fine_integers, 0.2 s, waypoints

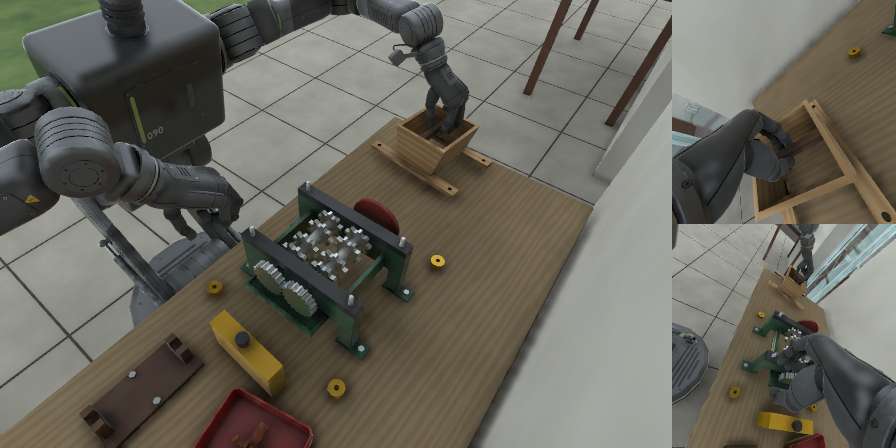R 388 -141 982, 1 0 -100, 26 97 0, 36, tips 15 21 124, 24 72 126, 6 72 125, -10 41 66, -21 39 59. L 487 432 889, 0 1 -100, -100 7 0, 9, tips 15 -33 124, 25 -57 126, 7 -58 125, -10 -40 61, -21 -40 55. Base. Camera 781 -344 1455, -39 53 -76, 78 62 3
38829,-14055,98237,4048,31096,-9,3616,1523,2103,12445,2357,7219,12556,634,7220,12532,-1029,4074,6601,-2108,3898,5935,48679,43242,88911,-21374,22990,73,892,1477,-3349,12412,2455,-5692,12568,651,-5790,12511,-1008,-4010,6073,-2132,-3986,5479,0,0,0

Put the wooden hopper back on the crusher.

38825,-14089,98228,4049,31091,2,3632,1577,2093,12441,2353,7214,12558,631,7221,12530,-1037,4071,6539,-2068,3905,5947,48791,41026,94259,-21369,22989,88,0,1699,-5139,11831,2234,-4723,12208,551,-4990,12111,-1008,-4110,5773,-2132,-4086,5279,1,-2,-1
